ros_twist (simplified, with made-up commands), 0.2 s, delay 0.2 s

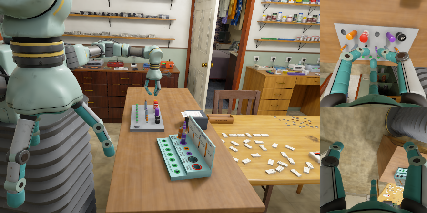R 379 -358 381, 0 0 -100, 0 100 0, 142, tips 0 -82 147, 71 41 147, -71 41 147. L 345 640 164, 1 0 -100, 75 -66 1, 23, tips 0 19 146, 17 -9 147, -17 -10 146. Base. Camera 579 -617 592, -14 92 -37, 98 17 4

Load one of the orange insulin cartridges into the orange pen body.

right_twist: {linear: {x: 0.000, y: 0.000, z: 0.000}, angular: {x: 0.00, y: 0.00, z: 0.00}}
right_gripper: {position: 0.142}
right_thumb: {thumb_x: 0.000, thumb_y: 0.000, thumb_z: 0.000}
right_index: {index_x: 0.000, index_y: 0.000, index_z: 0.000}
right_middle: {middle_x: 0.000, middle_y: 0.000, middle_z: 0.000}
left_twist: {linear: {x: -0.113, y: 0.165, z: -0.071}, angular: {x: 0.04, y: 0.01, z: 0.10}}
left_gripper: {position: 0.023}
left_thumb: {thumb_x: 0.000, thumb_y: 0.000, thumb_z: 0.000}
left_index: {index_x: 0.000, index_y: 0.000, index_z: 0.000}
left_middle: {middle_x: 0.000, middle_y: 0.000, middle_z: 0.000}
cmd_vel: {linear: {x: 0.000, y: 0.000}, angular: {z: 0.00}}
